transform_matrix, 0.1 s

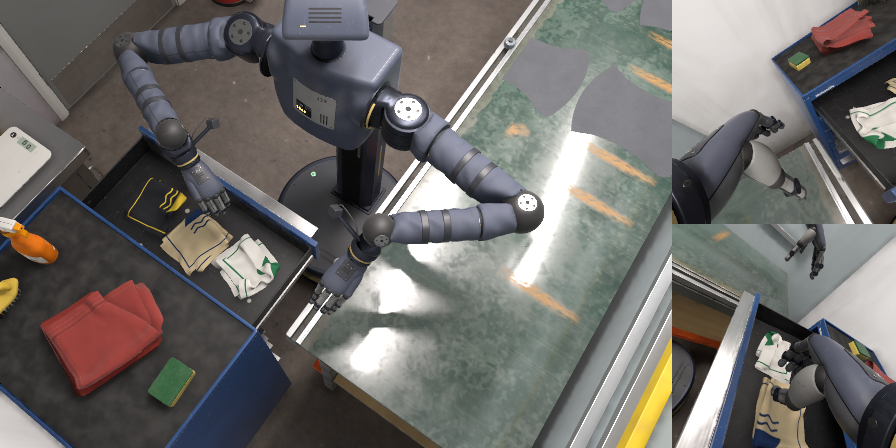R 403 -117 185, 2 8 -100, 32 94 9, 31, tips 15 24 124, 21 70 125, 4 70 125, -13 71 122, -28 73 109. L 452 262 241, 7 -18 -98, -99 7 -8, 96, tips 15 9 124, 21 -102 125, 4 -103 125, -12 -104 122, -27 -101 104. Base. Camera 765 513 1581, -31 -22 -92, -55 84 -2
right matrix: -0.945 0.325 0.025 0.403 0.326 0.942 0.082 -0.117 0.003 0.086 -0.996 0.185; gripper: 0.031; thumb: 0.015 0.024 0.124; index: 0.021 0.070 0.125; middle: 0.004 0.070 0.125; ring: -0.013 0.071 0.122; little: -0.028 0.073 0.109
left matrix: -0.088 -0.994 0.067 0.452 -0.981 0.075 -0.177 0.262 0.171 -0.081 -0.982 0.241; gripper: 0.096; thumb: 0.015 0.009 0.124; index: 0.021 -0.102 0.125; middle: 0.004 -0.103 0.125; ring: -0.012 -0.104 0.122; little: -0.027 -0.101 0.104
base: 0.000 0.000 0.000

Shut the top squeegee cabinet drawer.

right matrix: -0.945 0.325 0.026 0.403 0.326 0.942 0.082 -0.117 0.002 0.086 -0.996 0.185
left matrix: -0.087 -0.994 0.068 0.452 -0.981 0.074 -0.176 0.262 0.170 -0.082 -0.982 0.241; thumb: 0.015 0.008 0.124; index: 0.021 -0.103 0.125; ring: -0.012 -0.103 0.122; little: -0.028 -0.102 0.104
base: -0.054 0.000 0.018
